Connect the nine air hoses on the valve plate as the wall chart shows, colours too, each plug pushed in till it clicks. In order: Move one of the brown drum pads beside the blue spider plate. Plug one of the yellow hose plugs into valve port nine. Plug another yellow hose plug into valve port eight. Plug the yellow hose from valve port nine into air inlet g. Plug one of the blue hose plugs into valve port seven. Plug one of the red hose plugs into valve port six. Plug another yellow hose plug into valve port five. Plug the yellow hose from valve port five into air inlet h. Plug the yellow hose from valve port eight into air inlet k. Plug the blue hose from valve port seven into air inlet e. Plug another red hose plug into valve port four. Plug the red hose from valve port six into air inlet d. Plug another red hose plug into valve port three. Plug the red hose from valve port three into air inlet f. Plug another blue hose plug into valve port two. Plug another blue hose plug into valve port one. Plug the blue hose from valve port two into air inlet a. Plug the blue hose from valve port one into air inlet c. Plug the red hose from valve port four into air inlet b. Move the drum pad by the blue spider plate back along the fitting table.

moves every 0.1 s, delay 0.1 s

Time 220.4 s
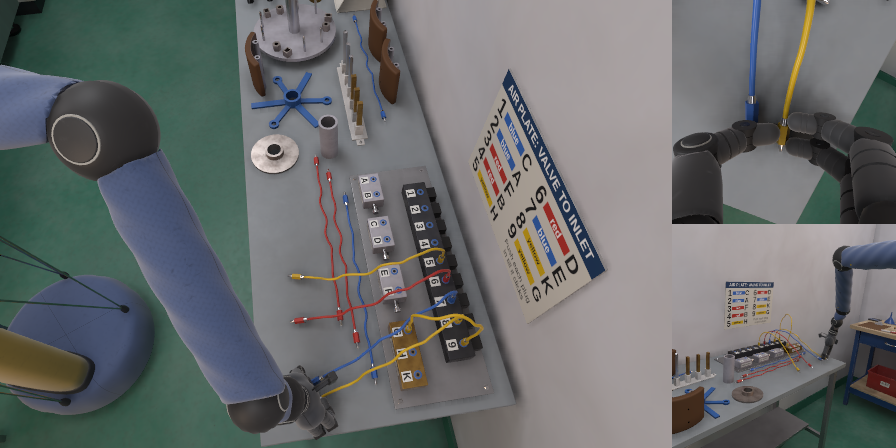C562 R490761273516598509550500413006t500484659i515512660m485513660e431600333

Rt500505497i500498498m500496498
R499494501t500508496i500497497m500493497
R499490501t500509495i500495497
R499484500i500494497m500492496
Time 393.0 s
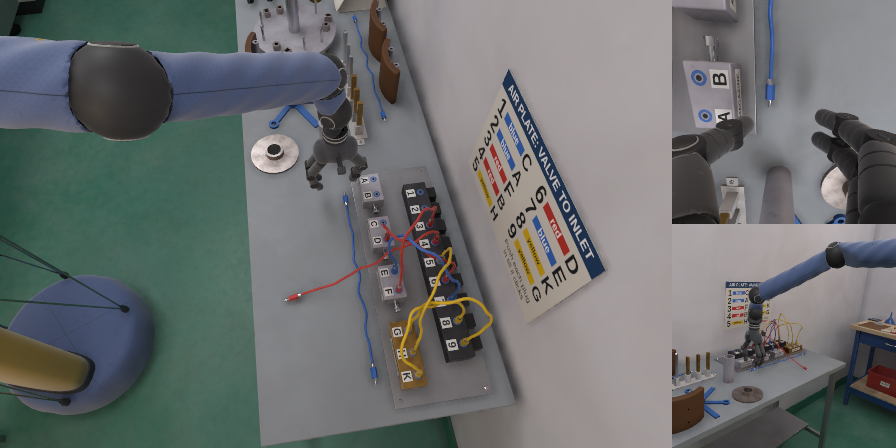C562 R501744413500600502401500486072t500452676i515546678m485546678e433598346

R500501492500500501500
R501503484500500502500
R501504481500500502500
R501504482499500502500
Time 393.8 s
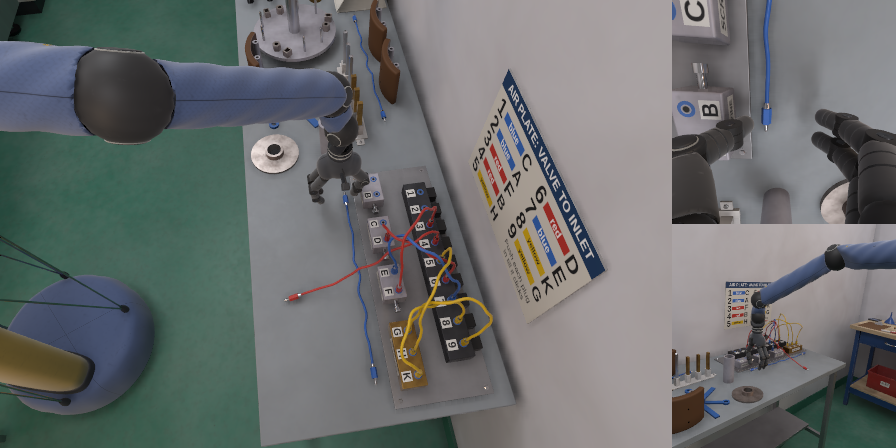C562 R502752405496600501401496486072t500452676i515546678m485546678e433601347

R499512498
R498508499
R495504498t500497501
R489503497t500496501
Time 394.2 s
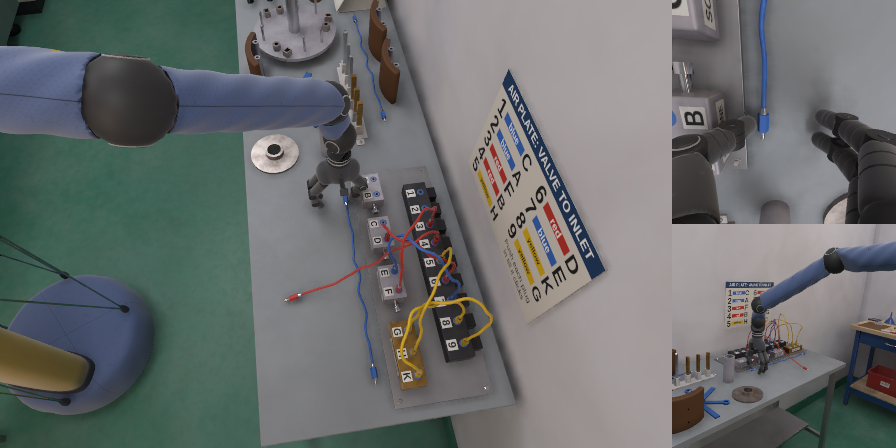C562 R501757405496600501401496486070t500454676i515546678m485546678e433604348

R481500496t500496501
R473498495
R469498494
R471498495t500501500
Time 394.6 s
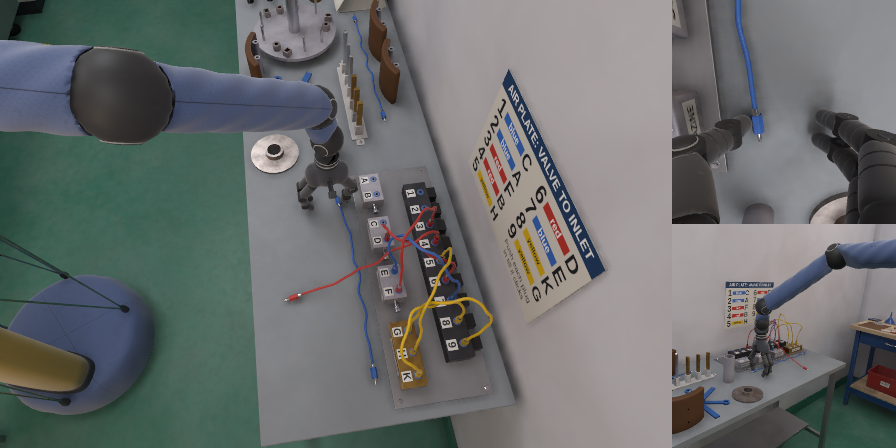C562 R493758404497600501401497486075t500449677i515546678m485546678e433599345

R478498496t500502499
R485498497t500504498i500496494m500496494
R494493498t500509490i500488482m500488482
R501486499t500512485i500489483m500489483
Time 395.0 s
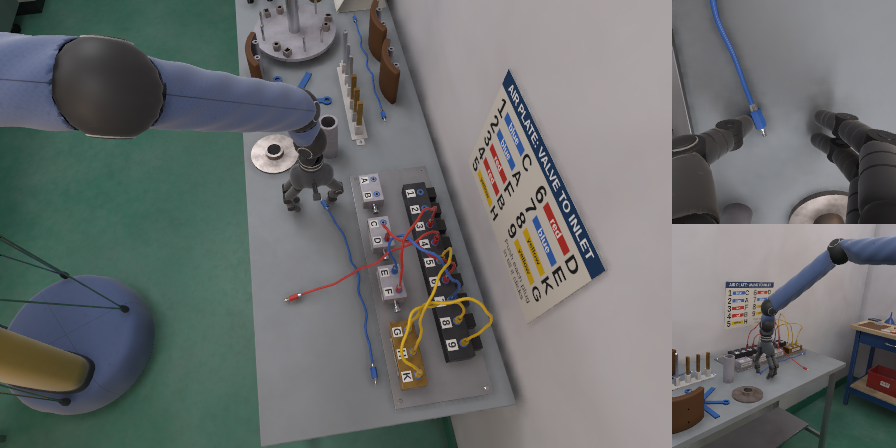C562 R485757402496600501401496486068t500453676i515543675m485543675e433594343

R503481500t500511485i500490489m500490489
R501480501500499500500t500509490i500490496m500490496
R500487505501492500500i500490499m500489499
R500496510501485499500t500504499i500495500m500495500
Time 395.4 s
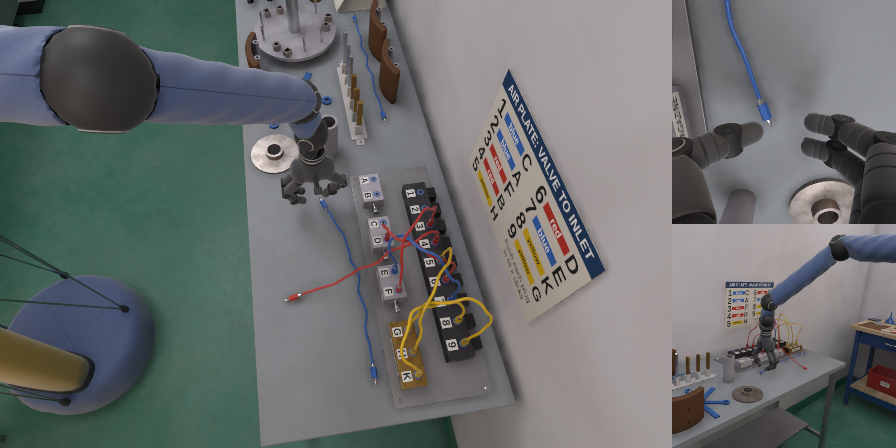C562 R486750403496600501401497484039t500467659i515529660m485528660e433589341

R500501513501483498500t500504500i500495500m500495500
R501501513501483498500t500506500i500495500m500496500
R500500512500482498500t500506500i500496500
R499500511500483498500
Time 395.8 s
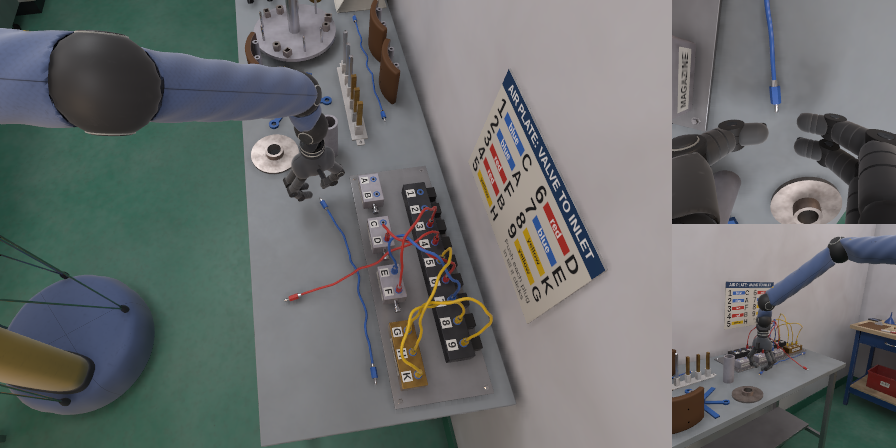C562 R487751409498600501409499459027t500473658i515522660m485522660e433592343

R499499506501490499500t500504500
Rt500499500i500499500m500499500
R499498499t500503498i500496498m500496498
Rt500501500i500499500m500499500
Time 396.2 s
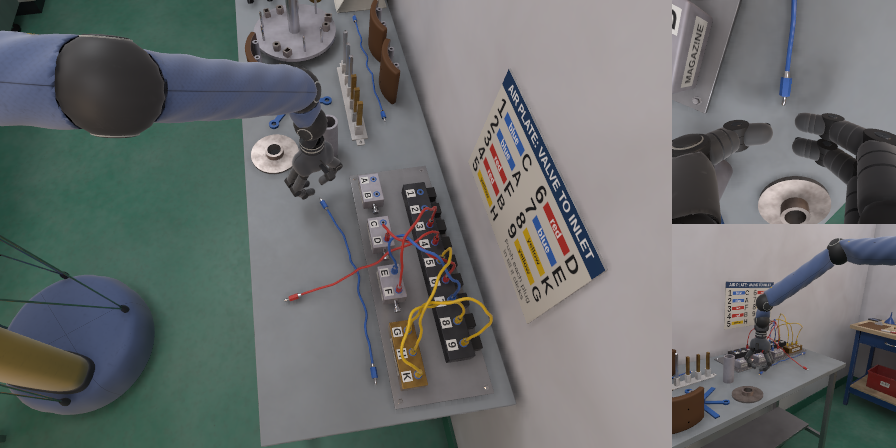C562 R487751411499600502415500448022t500476658i515520660m485520660e433594344

Rt500505499i500497499m500497499
Rt500501501i500502501m500502501
hold
hold
hold
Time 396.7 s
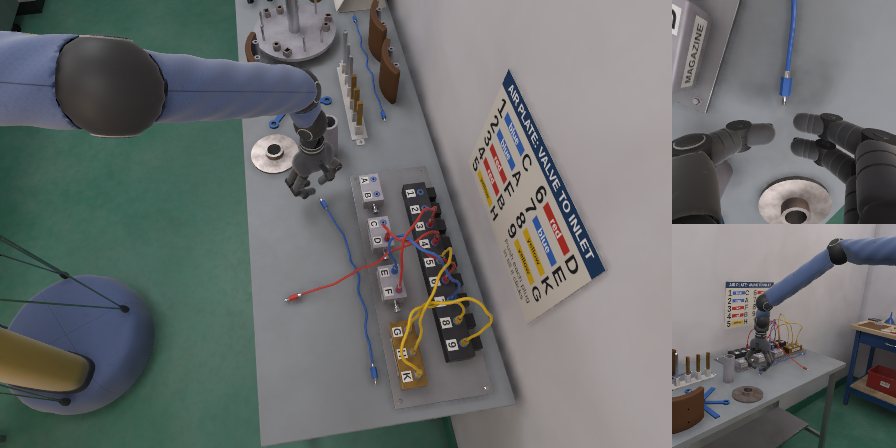C562 R487752411499600502415500448019t500479658i515520660m485520660e433594344

hold
hold
R499497499
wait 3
R505504488500501500500
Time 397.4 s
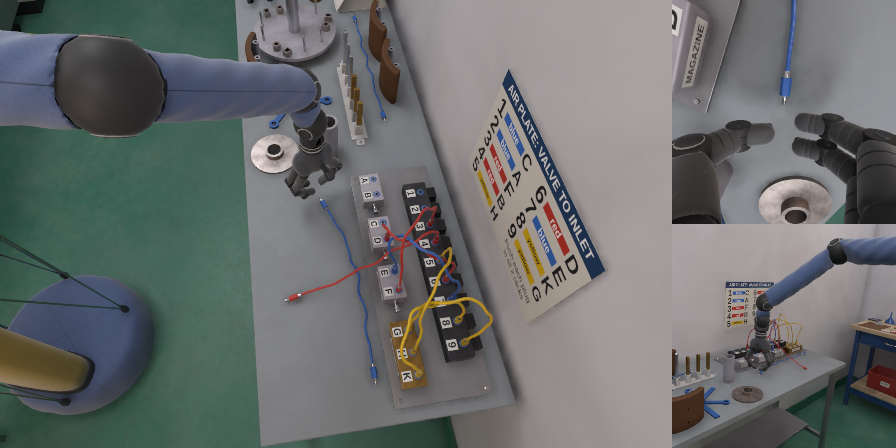C562 R487751411499600502415500448019t500478658i515520660m485520660e433593344

R512510477500502500500
R516511473500503499500
R515511474500503499500
R510510482
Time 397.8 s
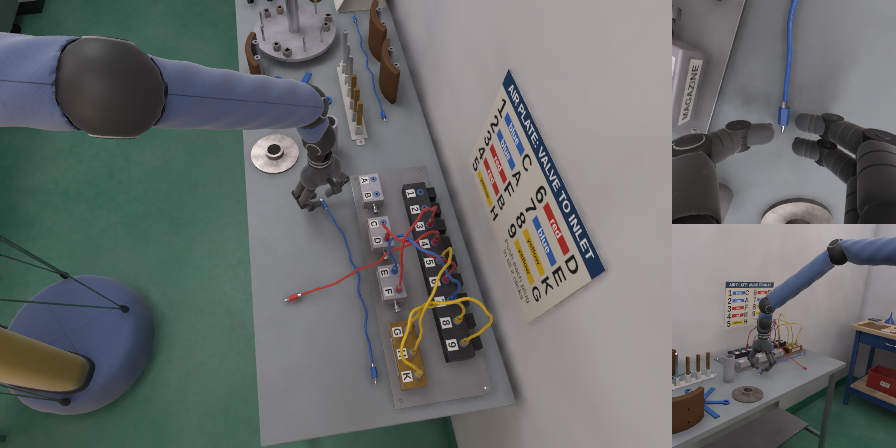C562 R493756402499600502413500451019t500478658i515520660m485520660e433594343

R504509489
R501508495
R499508498
R498507499
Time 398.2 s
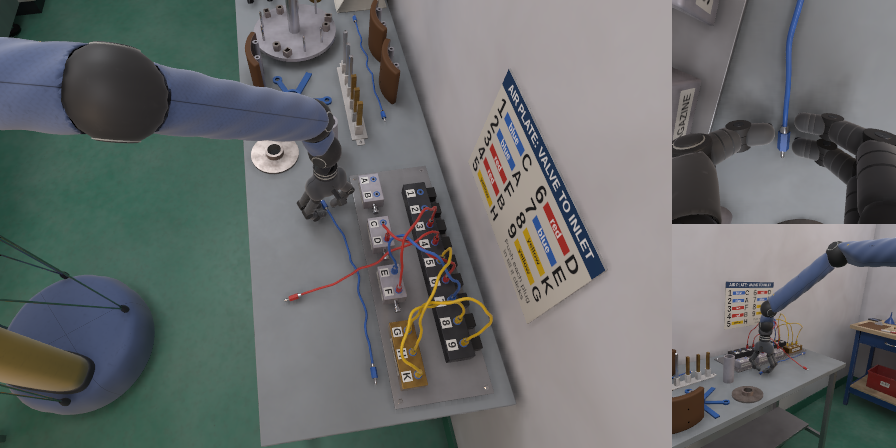C562 R495761398499600502413500451019t500478658i515520660m485520660e433597344

R498505499
R499502499
hold
hold
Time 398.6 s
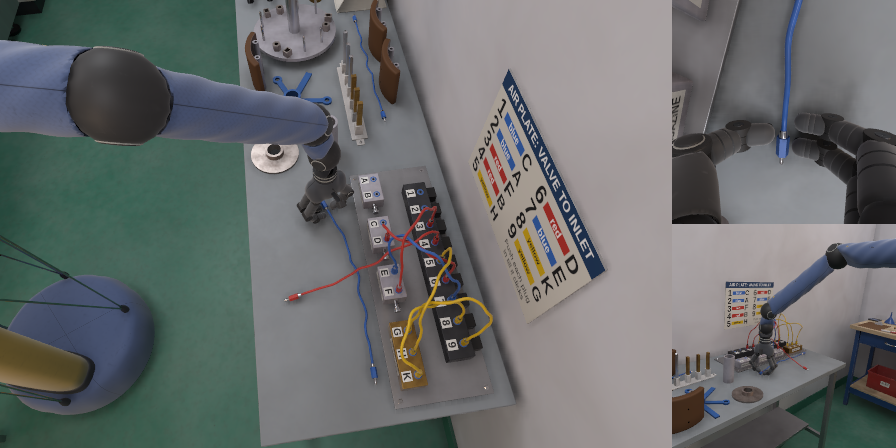C562 R495763398500600502413500451019t500479658i515520660m485520660e433599345

R498499500t500504500i500497500m500496500
Rt500505500i500496500m500495500
hold
Rt500503501i500496501m500495501
Rt500503501i500496501m500495501
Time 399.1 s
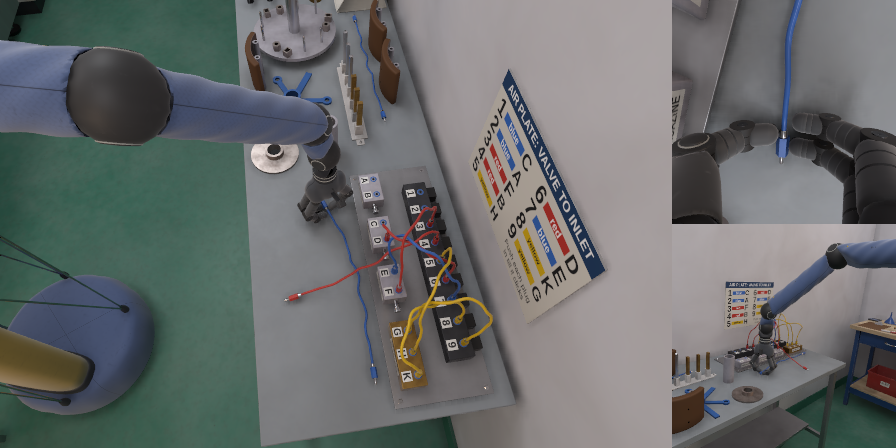C562 R495763398500600502413500451011t500483658i515517659m485516660e433599345

Rt500498500i500496500m500501500
Ri500495500
Ri500495500
Rm500501500
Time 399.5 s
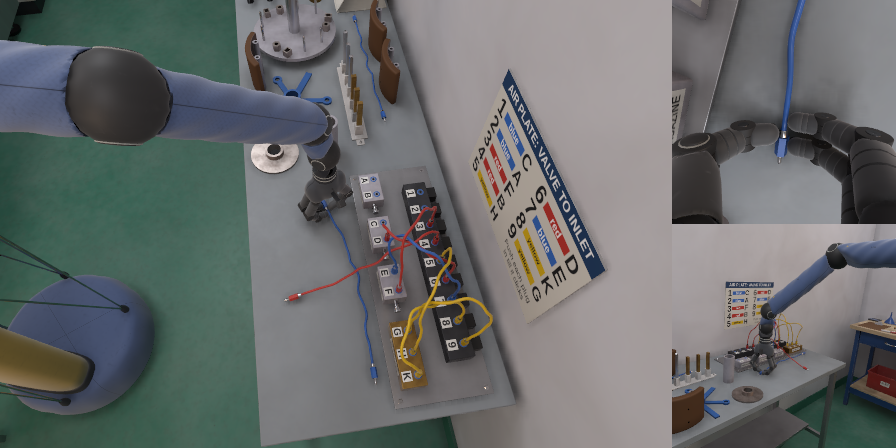C562 R495763398500600502413500451009t500482658i515513660m485515660e433599345

Ri500496500
R499499500i500496500
Ri500496500
R499496500i500496500
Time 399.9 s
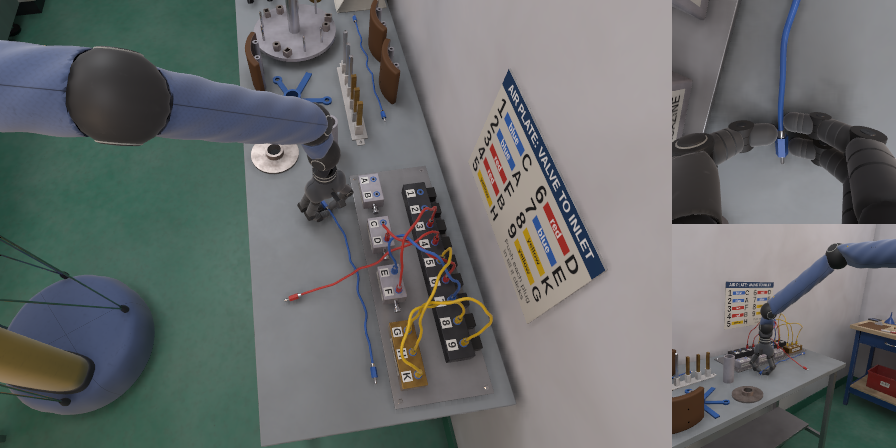C562 R495763398500600502413500451008t500481658i515508659m485516660e433599345

R498493500i500496500
R498488499t500504499i500499499m500497499
R499484499t500505499i500499499
R499481499
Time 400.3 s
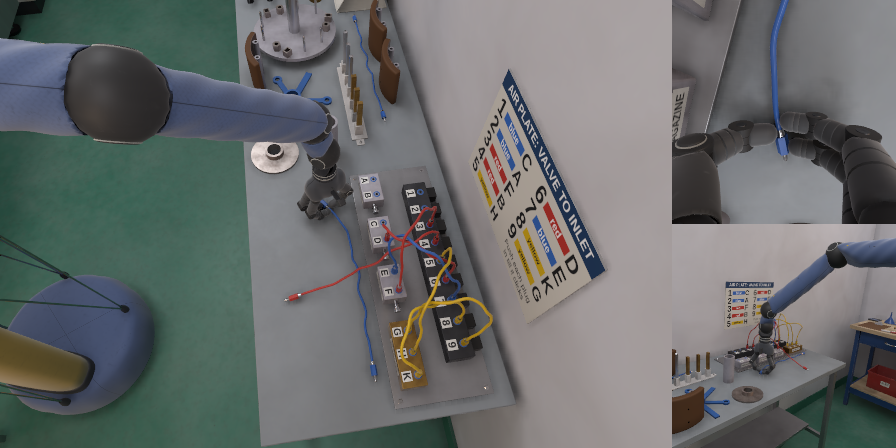C562 R495760398500600502413501451006t500482658i515505660m485515660e433595344

R498481499t500504499i500498499m500498499
R499486499i500497498m500497499
Rt500504498
Rt500504498i500496498m500496499
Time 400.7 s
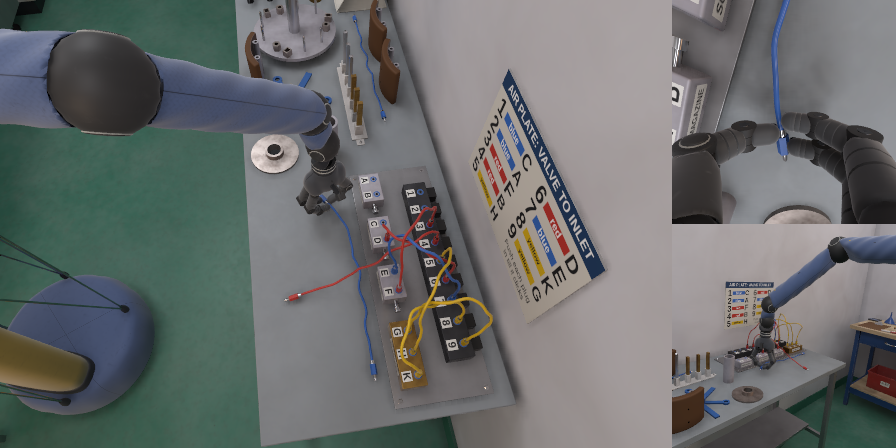C562 R495754398500600502413501451004t500484658i515506660m485515660e433591342

hold
hold
R493485504
R486473510501499499500e500489492
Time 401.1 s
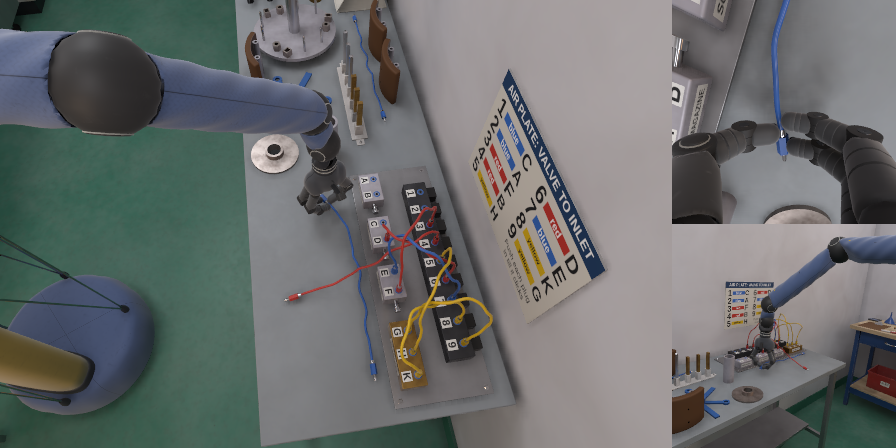C562 R495754399499600502413500451004t500484658i515506660m485514660e433592342

R478472516501498497500t500505498
R469475522502497497500
R467480524502497497500
R468483525502497497500t500505497i500495497m500496498
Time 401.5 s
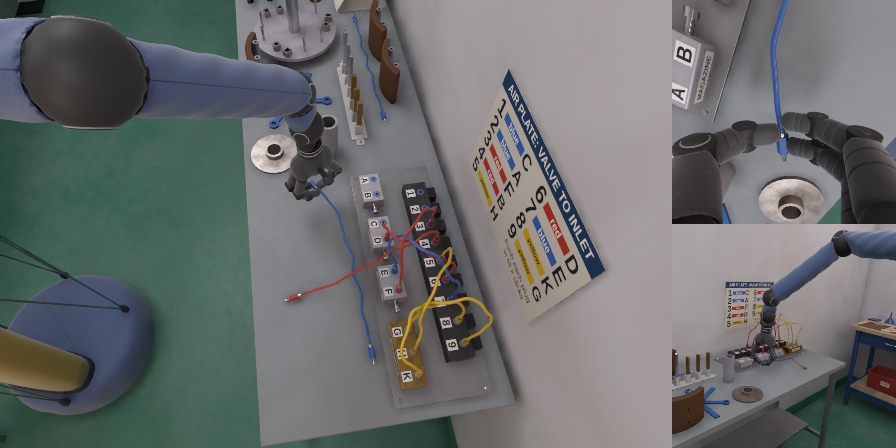C562 R486744406503600503414504449003t500484659i515506660m485514660e432583338

R468484525502498497500t500504498i500495498
R467483526502497497500
R465483527502497496500
R464483526502497496500t500505498
